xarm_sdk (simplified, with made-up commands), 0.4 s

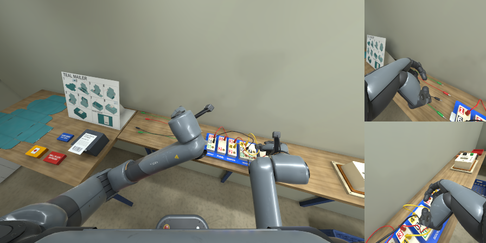R 415 -356 148, 69 20 -70, 14 -98 -14, 7, tips 17 30 107, 25 63 109, 6 44 75, -13 40 66. L 501 -35 215, 33 -40 -85, -81 -58 -4, 7, tips 17 -30 107, 25 -63 109, 6 -43 75, -13 -41 67. Base. Head 0 48. Camera 129 -1 621, 67 0 -74, 0 -100 0
right.set_servo_cartesian([414.8, -356.0, 148.3, -168.4, -44.7, -0.2])
right.set_gripper_position(65)
right.move_thumb(17.2, 29.7, 107.4)
right.move_index(25.4, 63.1, 108.9)
right.move_middle(5.6, 43.9, 75.1)
right.move_ring(-13.1, 40.0, 66.4)
left.set_servo_cartesian([501.2, -34.8, 214.8, -177.1, -31.3, -55.8])
left.set_gripper_position(58)
left.move_thumb(17.4, -30.1, 107.2)
left.move_index(25.4, -62.7, 108.7)
left.move_middle(5.6, -43.4, 75.2)
left.move_ring(-13.1, -40.5, 66.5)
base.move(0.0, 0.0, 0.0)
head.move(-0.1, 47.9)

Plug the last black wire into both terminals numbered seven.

right.set_servo_cartesian([415.3, -353.6, 150.0, -168.4, -44.3, -0.7])
right.move_thumb(17.2, 29.5, 107.8)
right.move_index(25.5, 63.0, 109.0)
right.move_middle(5.6, 43.7, 74.5)
right.move_ring(-13.3, 40.0, 66.5)
left.set_servo_cartesian([505.8, -20.9, 217.3, -174.3, -27.1, -61.3])
left.move_thumb(17.3, -30.1, 107.3)
left.move_index(25.5, -62.6, 108.7)
left.move_middle(5.6, -43.4, 75.3)
left.move_ring(-13.3, -40.5, 66.6)
